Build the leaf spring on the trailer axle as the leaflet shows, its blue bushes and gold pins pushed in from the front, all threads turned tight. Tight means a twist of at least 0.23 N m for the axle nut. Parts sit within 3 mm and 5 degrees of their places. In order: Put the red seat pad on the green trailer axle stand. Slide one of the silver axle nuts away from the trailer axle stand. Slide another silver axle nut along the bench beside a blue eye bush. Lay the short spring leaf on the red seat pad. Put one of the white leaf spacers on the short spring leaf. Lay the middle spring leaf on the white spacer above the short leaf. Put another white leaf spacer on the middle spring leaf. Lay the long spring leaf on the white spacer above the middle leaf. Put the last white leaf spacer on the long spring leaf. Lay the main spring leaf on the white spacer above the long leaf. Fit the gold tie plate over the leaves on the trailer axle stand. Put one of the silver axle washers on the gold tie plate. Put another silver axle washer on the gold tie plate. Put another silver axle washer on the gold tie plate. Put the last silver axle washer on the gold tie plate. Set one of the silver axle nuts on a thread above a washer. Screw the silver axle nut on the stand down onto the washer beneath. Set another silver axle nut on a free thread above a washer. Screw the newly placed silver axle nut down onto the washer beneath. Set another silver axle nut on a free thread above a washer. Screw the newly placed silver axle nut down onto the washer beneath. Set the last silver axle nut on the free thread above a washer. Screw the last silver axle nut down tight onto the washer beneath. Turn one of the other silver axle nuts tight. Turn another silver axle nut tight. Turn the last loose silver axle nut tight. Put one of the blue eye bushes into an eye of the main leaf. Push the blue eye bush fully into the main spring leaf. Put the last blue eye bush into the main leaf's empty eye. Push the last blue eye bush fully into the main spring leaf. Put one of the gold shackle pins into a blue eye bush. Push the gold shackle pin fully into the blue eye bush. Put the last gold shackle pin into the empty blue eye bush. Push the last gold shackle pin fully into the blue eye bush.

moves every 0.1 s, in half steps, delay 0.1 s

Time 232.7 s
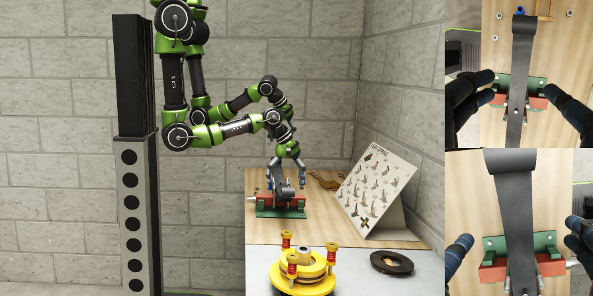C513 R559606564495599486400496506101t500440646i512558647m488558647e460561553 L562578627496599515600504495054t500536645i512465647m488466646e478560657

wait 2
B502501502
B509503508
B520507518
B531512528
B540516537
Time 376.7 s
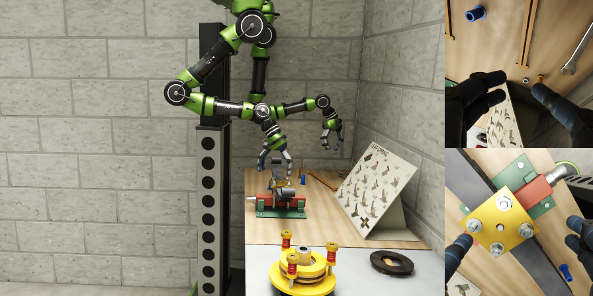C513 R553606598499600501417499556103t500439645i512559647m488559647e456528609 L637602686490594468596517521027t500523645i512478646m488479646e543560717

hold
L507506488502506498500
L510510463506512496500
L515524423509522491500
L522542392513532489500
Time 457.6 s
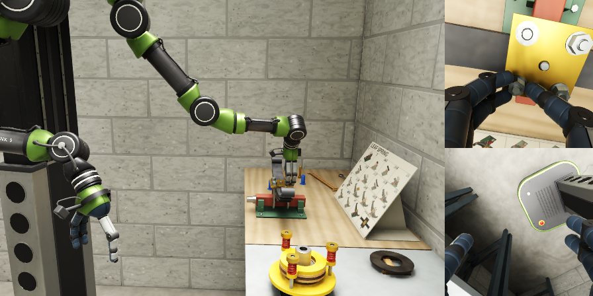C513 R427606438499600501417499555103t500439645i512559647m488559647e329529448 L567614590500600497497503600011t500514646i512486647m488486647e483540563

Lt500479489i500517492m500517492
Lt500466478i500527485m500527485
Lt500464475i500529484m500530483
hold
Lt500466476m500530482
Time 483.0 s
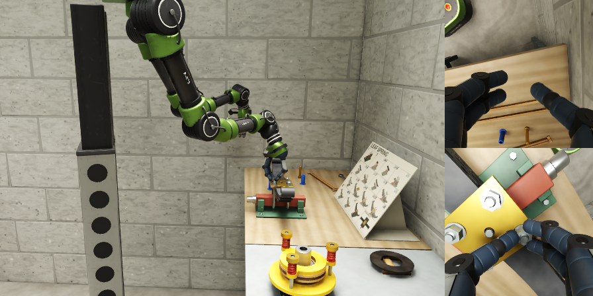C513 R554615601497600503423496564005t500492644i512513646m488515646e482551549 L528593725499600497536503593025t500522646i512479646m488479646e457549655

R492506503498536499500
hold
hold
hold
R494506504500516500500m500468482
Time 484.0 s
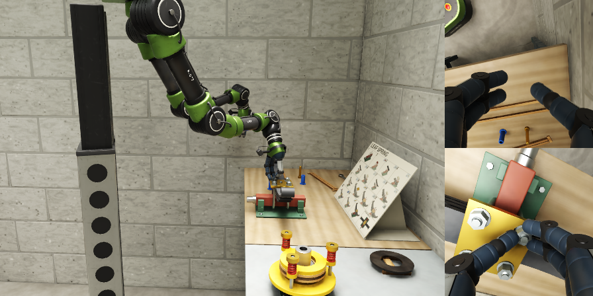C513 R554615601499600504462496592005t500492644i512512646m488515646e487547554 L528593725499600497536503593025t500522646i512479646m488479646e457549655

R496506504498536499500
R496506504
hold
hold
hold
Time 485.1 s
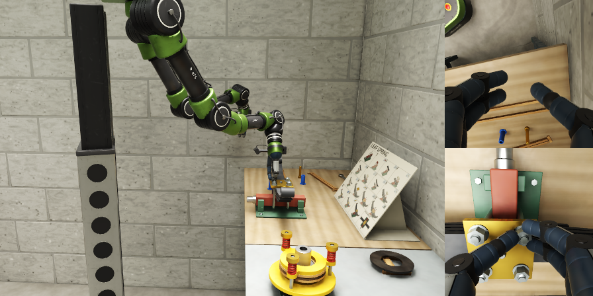C513 R553615601500600504494496600005t500492644i512512646m488515646e491544557 L528593725499600497536503593025t500522646i512479646m488479646e457549655

hold
R497504505t500518490i500485493m500482492
R497500505t500499500i500499500m500499500
Rt500499500i500502500m500502500
Rt500498500i500503500m500504500
Rt500498500i500505500m500505500
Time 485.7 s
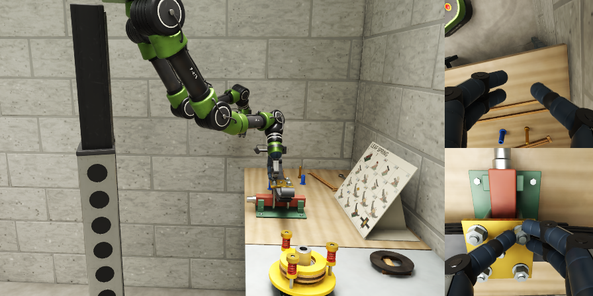C513 R553614601500600504495496600009t500488645i512512646m488515646e491544557 L528593725499600497536503593025t500522646i512479646m488479646e457549655

Rt500492500i500508500m500508500
R498500499t500490500m500505500
R498498499t500490501i500504501m500502501
R499492497500494500500t500491501m500499500
R499486497500482500500t500493501m500499500
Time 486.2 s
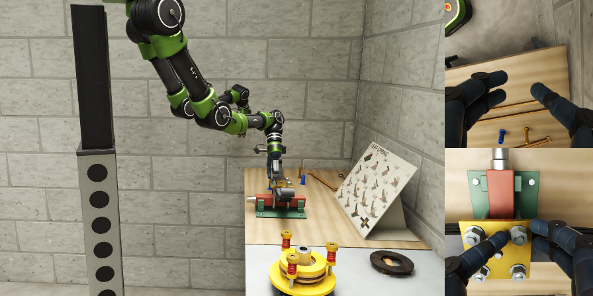C513 R553614602500600503495497600026t500479644i512520646m488522647e491544557 L528593725499600497536503593025t500522646i512479646m488479646e456549655

R500486496501450498500t500498501
R499492497501416498500t500502501
R499496497500388500500t500504500
R501498498500372500500
R502498496500370500500
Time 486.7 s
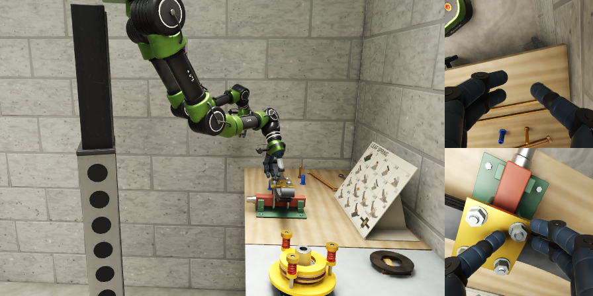C513 R553613602498600503448496586027t500477646i512521647m488521647e486548554 L528593725499600497536503593025t500522646i512479646m488479646e456549655

R502500496501378498500
R502506496501408498500
R502512496501442498500t500504500i500495500m500496500
R499512497501472498500t500505500m500495500
Ri500494500
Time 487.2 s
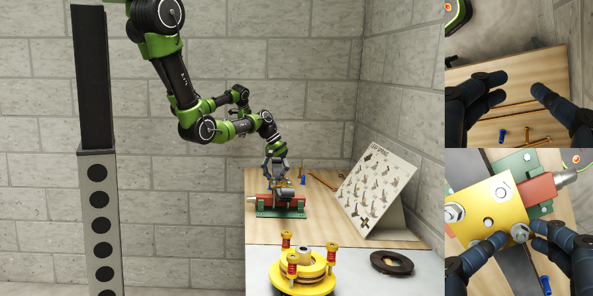C513 R554614602496600501405496532023t500480645i512519647m488520647e479553545 L528593725499600497536503593025t500522646i512479646m488479646e456549655

Rt500504500i500494500m500495500
Rt500504500i500494500m500495500
Rt500504500i500494500m500495500
Rt500504500i500499499m500499500
Rt500502500 L499498497
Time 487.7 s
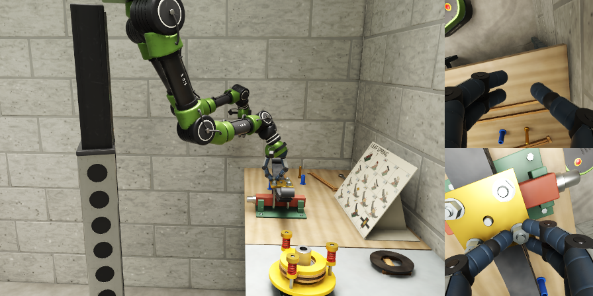C513 R554614602497600501404497529011t500485645i512512647m488514647e478554545 L528593725499600497536503593025t500522646i512479646m488479646e456549655

Rt500514494i500487494m500488495
Rt500527484i500475488m500476488
Rt500535475i500467482m500468482
Rt500534476m500471484
Rt500533477i500467481
hold
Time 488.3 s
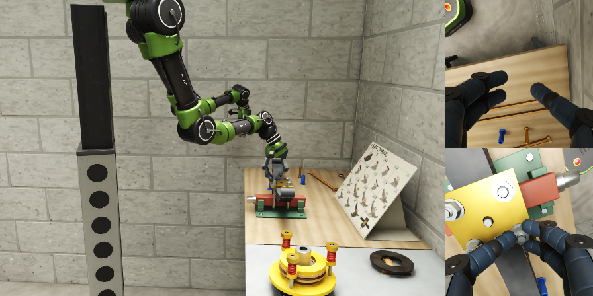C513 R554614602496600502404496529006t500489644i512512646m488511646e478554545 L528593725499600497536503593025t500522646i512479646m488479646e457549655

hold
R497504496499508497500
R497506496499518497500
R497508496499542497500
R496508496499562497500
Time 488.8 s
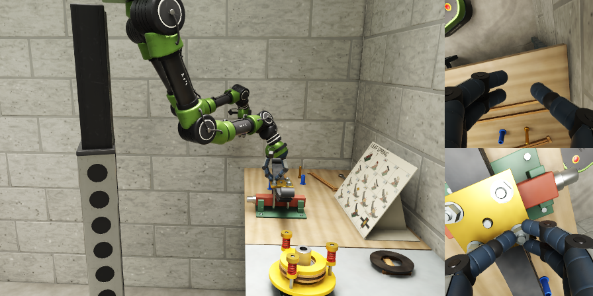C513 R554614602496600502406495535006t500489644i512511646m488512646e479553545 L528593725499600497536503593025t500522646i512479646m488479646e456549655

R495506497499572497500
R496506498499564497500
R496506498499544497500i500470483m500470483
hold
R498506499
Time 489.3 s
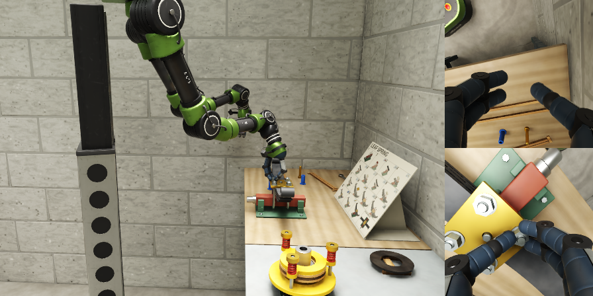C513 R553615602497600503428495569005t500488643i512508646m488512646e482551550 L528593725499600497536503593025t500522646i512479646m488479646e457549655

hold
hold
R498506499499516497500
R498506499499532497500
R498506499499554497500t500533478i500473484
R498506499499566497500
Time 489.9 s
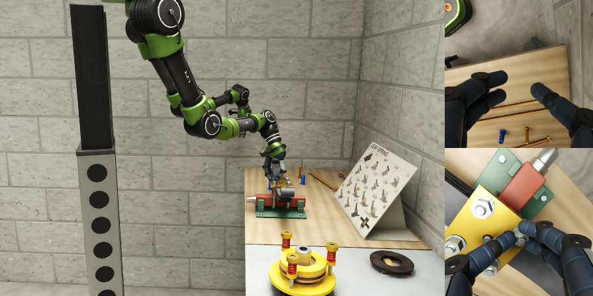C513 R553615602497600503434495575005t500488643i512508646m488512646e483550551 L528593725499600497536503593025t500522646i512479646m488479646e457549655

R497506501499566497500
R497506501498556499500
R499506502498536499500i500476486
R500506500496520498500
Ri500478486
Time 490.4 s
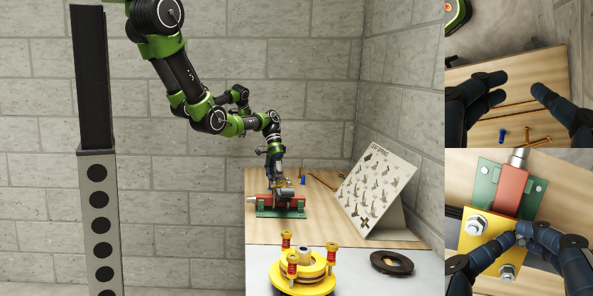C513 R553615601498600505467495594004t500489643i512505645m488514646e488547555 L528593725499600497536503593025t500522646i512479646m488479646e457549655

hold
hold
R502502501498502499500t500526485i500484491m500475488
R502500501t500509496i500494497m500491497
Rt500499500i500501500m500501500
Rt500498500i500502500m500502500
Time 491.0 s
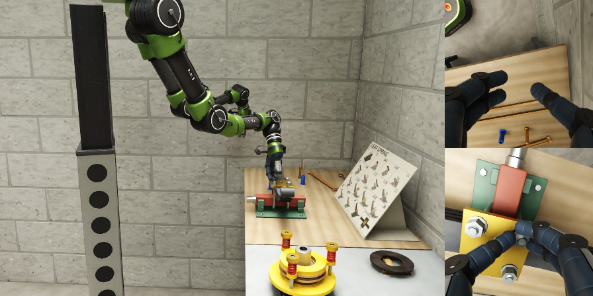C513 R553615601498600504470496595004t500488643i512504645m488514646e488546555 L528593725499600497536503593025t500522646i512479646m488479646e457549655

Rt500497500i500504500m500504500
R502498501t500496500i500505500m500505500
Rt500491501i500516501m500508501
R500496500t500489502i500518502m500508501
R501490498t500489502i500518501m500504500
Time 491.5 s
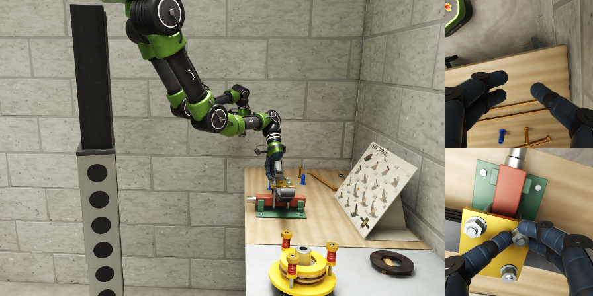C513 R553615602499600503471497596014t500483644i512510645m488519646e488546556 L528593725499600497536503593025t500522646i512479646m488479646e457549655

R497486496i500506501m500499500
R497486496t500498501i500499500m500498500
Rt500504500
Rt500505500
hold
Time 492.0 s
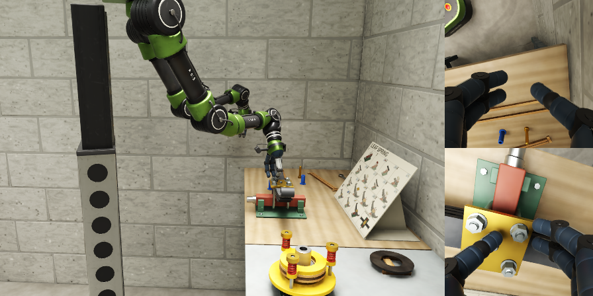C513 R553613602499600503471497596031t500474646i512522646m488521646e488546555 L528593725499600497536503593025t500522646i512479646m488479646e456549655

hold
hold
R499498497500482500500
R499498497500460500500
R500500496500428500500
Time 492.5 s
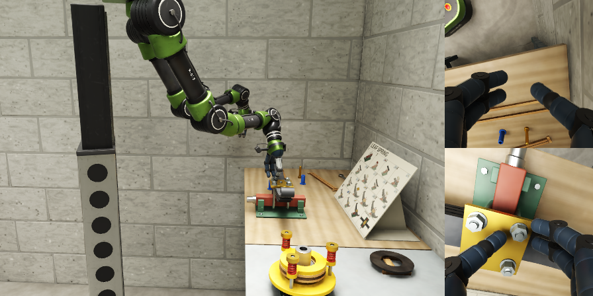C513 R553613602499600503466497594027t500478645i512522646m488521646e488546555 L528593725499600497536503593025t500522646i512479646m488479646e456549655

R500500496501402498500
R500500496501386498500
R500498496501380498500
R500498496500382500500
R502500496500390500500
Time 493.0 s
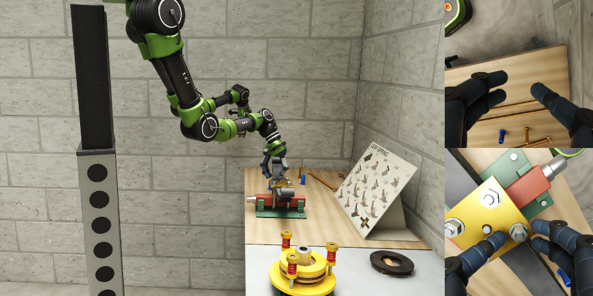C513 R553613602497600502412496548027t500478645i512521646m488521646e480552548 L528593725499600497536503593025t500522646i512479646m488479646e456549655

R504506497501418498500
R504512497501448498500t500504500i500496500m500496500
R501512498501476498500t500505500m500495500
Rt500505500i500496500
Rt500505500i500496500m500495500
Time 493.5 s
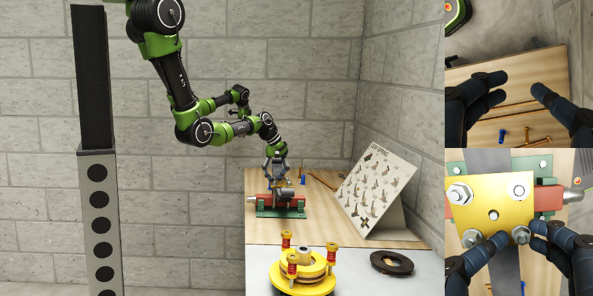C513 R554614602497600500400497502020t500481645i512518646m488518647e476555542 L528593725499600497536503593025t500522646i512479646m488479646e457549655

R497502496t500505500i500496500m500500499
Rt500505500i500496500m500501500
Rt500505500i500496500m500501500
Rt500505500i500496500
Rt500502500i500498500
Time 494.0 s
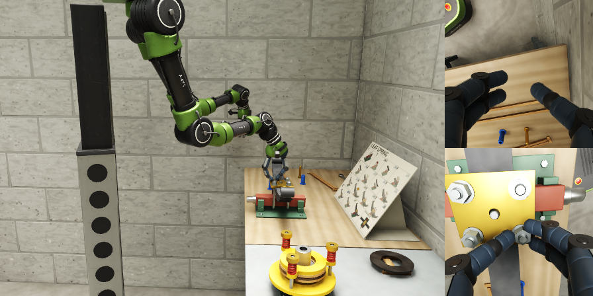C513 R554614602497600500400497502011t500488645i512514647m488518647e476555542 L528593725499600497536503593025t500522646i512479646m488479646e457549655

Rt500513494i500489496m500488496
Rt500526483i500478489m500476489
Rt500535474i500471483m500469484
Rm500471485
Ri500471483
Rt500533476
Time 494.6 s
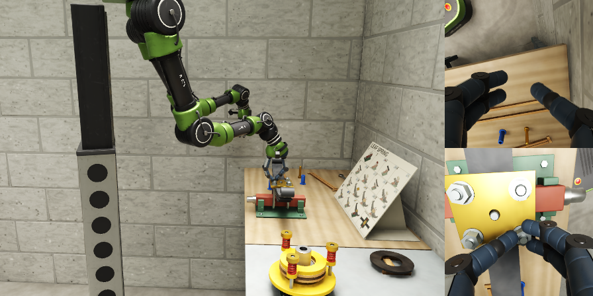C513 R555615602496600500400496502005t500491644i512511646m488515645e476555542 L528593725499600497536503593025t500522646i512479646m488479646e457549655

Rt500533477
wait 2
R496502496501504498500
R496506496501514498500
R496506496501534498500
R496506496500552500500
R496506496500560500500
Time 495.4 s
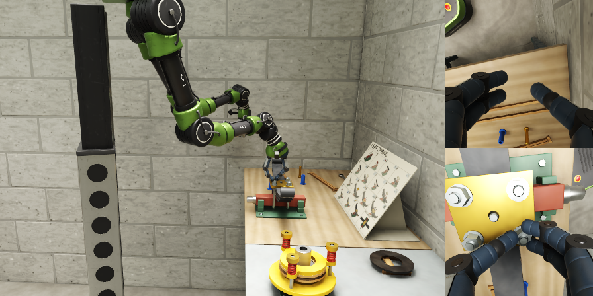C513 R555615602496600500400496509005t500491644i512511646m488515646e477555543 L528593725499600497536503593025t500522646i512479646m488479646e456549655

R495506497501554498500
R496504498501536498500
R496504500501520498500m500469484
hold
hold
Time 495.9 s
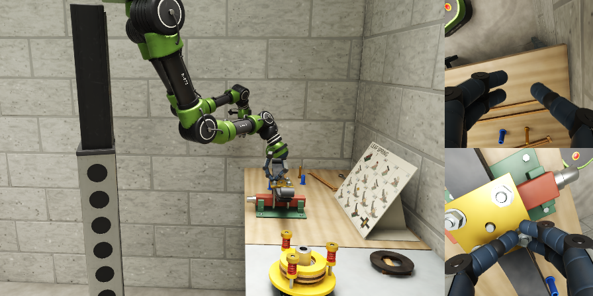C513 R554615601496600502408496539004t500491643i512509645m488516646e479553546 L528593725499600497536503593025t500522646i512479646m488479646e457549655

hold
R496504500501516498500
R496504500501532498500
R496504500501554498500
R495504502499566497500t500532478i500475485m500468483
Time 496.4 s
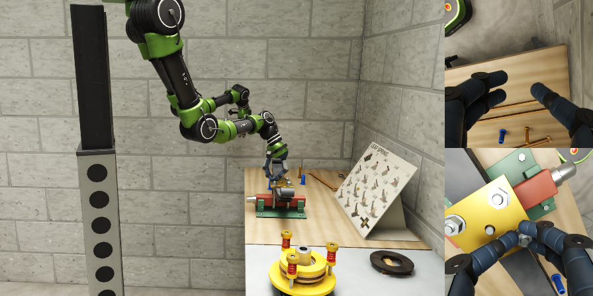C513 R554615601496600502413495549004t500491643i512508645m488517646e480553547 L528593725499600497536503593025t500522646i512479646m488479646e457549655

R495504502499566497500i500477486
R491506500498556499500t500530479i500489493
R489504499498538499500
hold
R489504499
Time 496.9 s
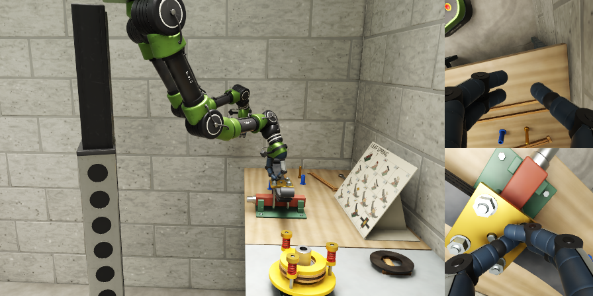C513 R555615601498600504437496578000t500493642i512494638m488515645e484550551 L528593725499600497536503593025t500522646i512479646m488479646e457549655

Rt500530479i500492496m500475487
Rt500530479i500492496
Ri500490495m500487493
R485502504t500526482i500493496m500491495
R485498504t500510494i500506503m500502501
Rt500490503i500521508m500516506
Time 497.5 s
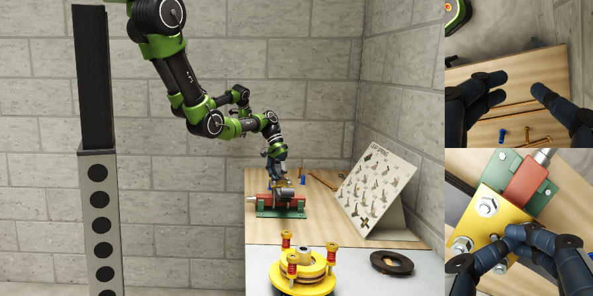C513 R556615601499600503439497579000t500496641i512494638m488499640e484549551 L528593725499600497536503593025t500522646i512479646m488479646e456549655

Rt500483504i500526508m500521506
R486500502t500484504i500525508m500522506
Ri500527509m500524507
Ri500531509m500526507
R485500504t500494501i500535509m500527507
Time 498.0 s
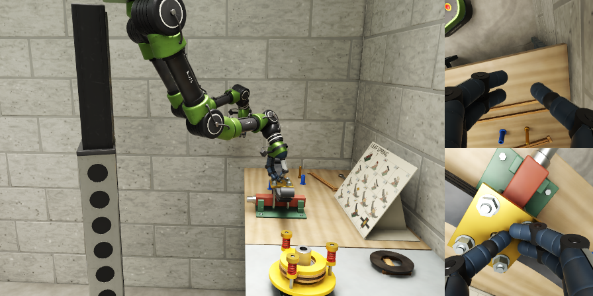C513 R556614601499600503439497579003t500483644i512499639m488507641e484549551 L528593725499600497536503593025t500522646i512479646m488479646e456549655

R484498505t500493501i500539509m500529507
R483492507t500492502i500543509m500530507
R488496505t500498501i500540508m500512503
Rt500501500i500519504m500492499
Ri500489499m500486498
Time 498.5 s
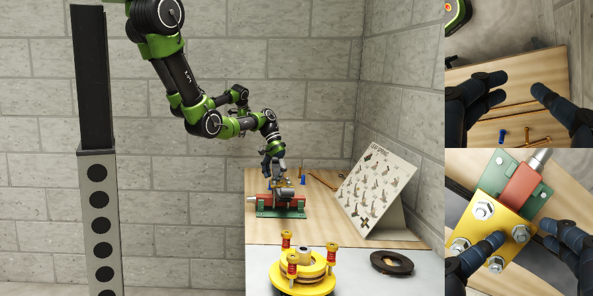C513 R553613602498600503439497579044t500476646i512537649m488536649e484550551 L527593725499600497536503593025t500522646i512479646m488479646e456549655

Ri500480498m500488498
Ri500483498m500493499
R496496496i500491499
Ri500496499
hold
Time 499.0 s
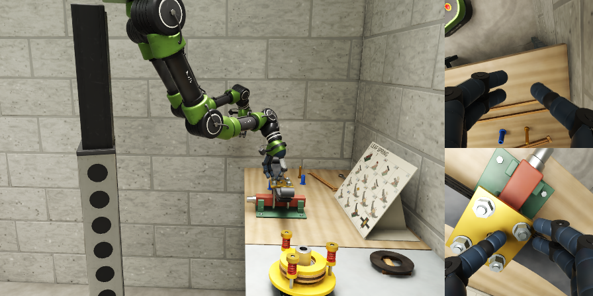C513 R554613601498600503439496579028t500477646i512523647m488522647e484550551 L528593725499600497536503593025t500522646i512479646m488479646e456549655

R498498499500496500500
R501500498500482500500
R502500496500462500500
R502500496500434500500
R501500498500416500500
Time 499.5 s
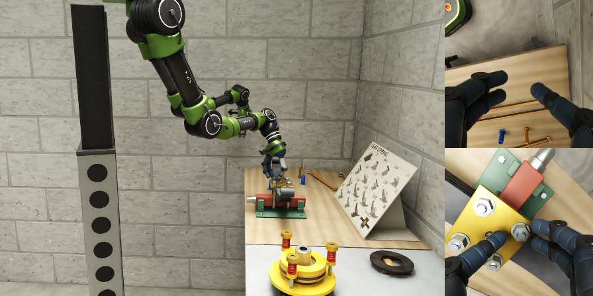C513 R554613602498600503432497573027t500477646i512521646m488521647e483550551 L528593725499600497536503593025t500522646i512479646m488479646e456549655

R500506500500426500500
R500512500501452498500t500504500i500496500m500495500
R500512500501478498500t500505500i500495500m500494500
Rt500505500m500494500
Rt500505500i500495500m500494500
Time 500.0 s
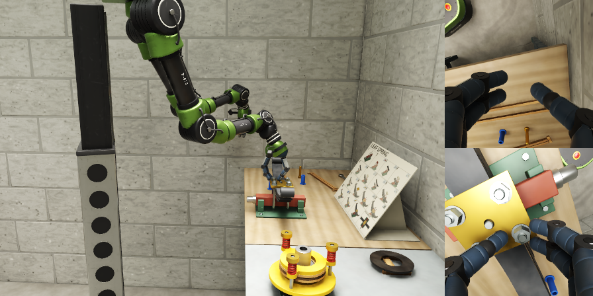C513 R554614602497600501407497538021t500480645i512519646m488518647e479553546 L528593725499600497536503593025t500522646i512479646m488479646e456549655

R497502496502500501500t500505500i500495500m500499499
Rt500505500i500498500m500500499
Rt500505500i500501500
Rt500505500
Rt500505500
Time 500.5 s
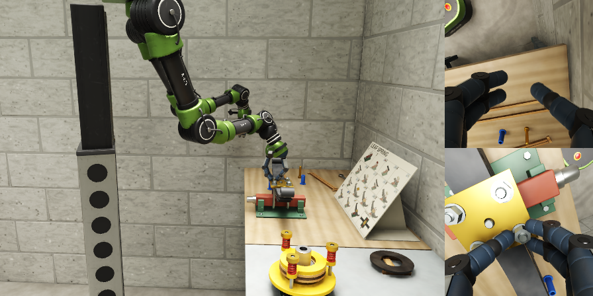C513 R554614602497600502407497536011t500488645i512516647m488516646e479553546 L528593725499600497536503593025t500522646i512479646m488479646e457549655

Rt500506497i500493497m500494498
Rt500520489i500480492m500482493
R495502497t500531478i500470485m500471486
Rt500534475i500470484m500470483
Rm500470484
hold
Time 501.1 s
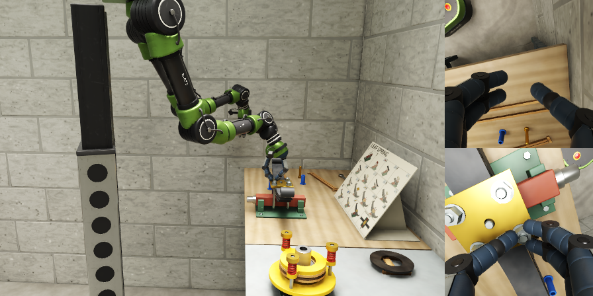C513 R554615602497600502407496537006t500491644i512513646m488514646e479553546 L528593725499600497536503593025t500522646i512479646m488479646e456549655

Rt500533476
hold
hold
R495502497498506499500
R495506497498514499500
R495506497498534499500
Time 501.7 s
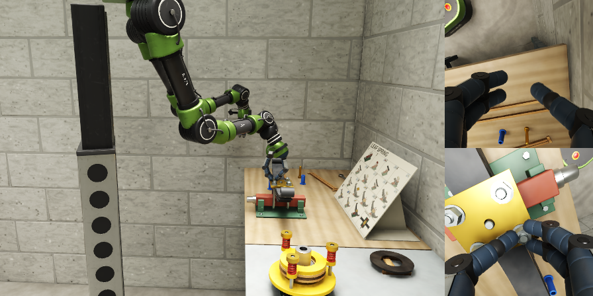C513 R555615602496600502408495538006t500491644i512513646m488514646e479553546 L528593725499600497536503593025t500522646i512479646m488479646e456549655

R495506497499552497500
R495506497499560497500
R495506497499554497500t500533477i500472485m500469483
R496506498499536497500
R497506501499520497500
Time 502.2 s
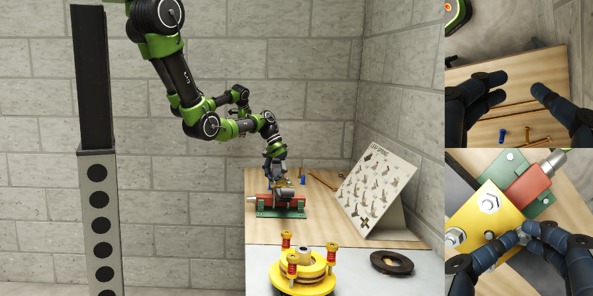C513 R554615601497600503425495566005t500491644i512512645m488515646e482551549 L528593725499600497536503593025t500522646i512479646m488479646e457549655

Ri500474486m500467482
hold
hold
R497506501498520499500
R497506501498536499500
R497506501499550497500
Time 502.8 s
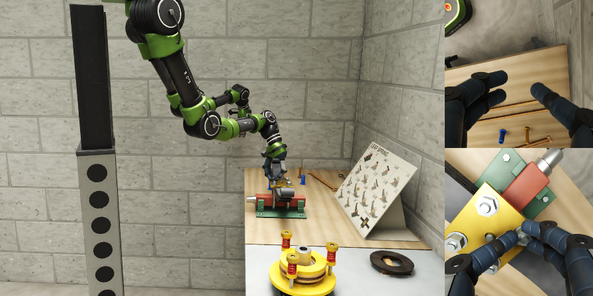C513 R554615601497600503429495570005t500491644i512511645m488515646e483550550 L528593725499600497536503593025t500522646i512479646m488479646e457549655

R497506501499552497500
R498506504499538497500i500476487m500466481
hold
R500506504
hold
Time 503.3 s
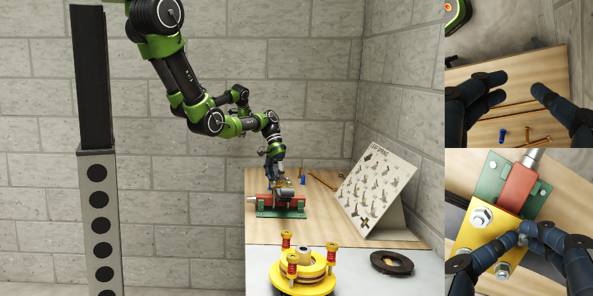C513 R553615601497600504451495587005t500491644i512509645m488516646e486548553 L528593725499600497536503593025t500522646i512479646m488479646e457549655

Ri500478488m500465480
hold
R500504504t500518491i500489495m500481492
R500500504t500499500i500499500m500499500
Rt500498500i500502500m500501500
Rt500498500i500503500m500503500
R501500503t500497500i500505500m500504500
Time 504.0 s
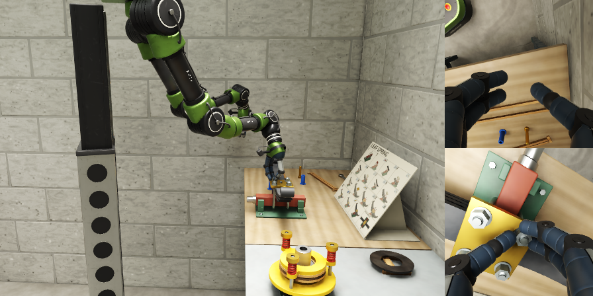C513 R553615601498600504452496587008t500488644i512509645m488517646e486548553 L528593725499600497536503593025t500522646i512479646m488479646e457549655

Rt500492501i500510501m500508501
R501498503501502498500t500490501i500512501m500508500
Rt500489501i500512501m500507500
R501494498500500500500t500490502i500506501m500501500
R500488496500496500500t500492502i500501501m500496500
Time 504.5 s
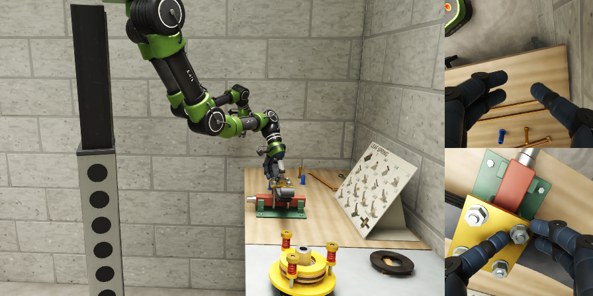C513 R554614602498600503452496588028t500479644i512522646m488526646e486548553 L528593725499600497536503593025t500522646i512479646m488479646e457549655

R500486496500476500500
R499488497500446500500t500501500i500498500
R499498497501434498500t500504500
R499508497501444498500
R499512497501466498500t500506500i500495500m500495500
